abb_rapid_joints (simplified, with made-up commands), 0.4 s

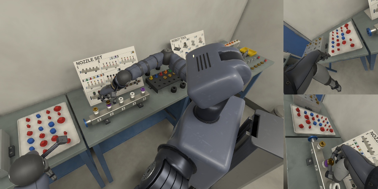R joints 91 30 -89 109 58 -73 64, 539 -20 119, 0 0 -100, 94 34 0, 12, tips 17 28 107, 18 65 108, 7 44 64, -10 41 58, -21 41 52. L joints 23 64 4 121 63 -94 26, 471 389 168, 0 0 -100, -100 0 0, 96, tips 15 12 123, 21 -106 124, 4 -106 125, -13 -107 122, -28 -104 102. Torso joints 643. Base. Camera 56 359 761, 39 -60 -70, -83 -56 1
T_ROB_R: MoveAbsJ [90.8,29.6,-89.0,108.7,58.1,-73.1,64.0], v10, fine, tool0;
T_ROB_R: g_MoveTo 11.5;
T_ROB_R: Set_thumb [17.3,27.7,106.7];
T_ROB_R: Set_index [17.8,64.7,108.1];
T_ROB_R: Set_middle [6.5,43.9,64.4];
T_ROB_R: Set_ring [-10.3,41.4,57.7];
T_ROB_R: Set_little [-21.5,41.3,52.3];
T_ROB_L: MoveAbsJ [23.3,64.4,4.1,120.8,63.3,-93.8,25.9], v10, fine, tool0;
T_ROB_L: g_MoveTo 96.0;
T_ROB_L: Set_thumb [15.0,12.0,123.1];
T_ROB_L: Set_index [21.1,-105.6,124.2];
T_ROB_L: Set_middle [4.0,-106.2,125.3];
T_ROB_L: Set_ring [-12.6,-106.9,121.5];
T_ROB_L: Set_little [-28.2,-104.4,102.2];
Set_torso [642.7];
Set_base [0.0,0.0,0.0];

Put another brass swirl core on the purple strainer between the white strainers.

T_ROB_R: MoveAbsJ [89.8,29.6,-89.5,108.8,56.9,-72.6,64.4], v30, fine, tool0;
T_ROB_R: g_MoveTo 0.0;
T_ROB_R: Set_thumb [17.2,30.5,105.3];
T_ROB_R: Set_index [18.6,59.7,106.3];
T_ROB_R: Set_middle [6.5,43.9,64.3];
T_ROB_R: Set_ring [-10.5,41.6,57.6];
T_ROB_R: Set_little [-20.9,41.3,52.1];
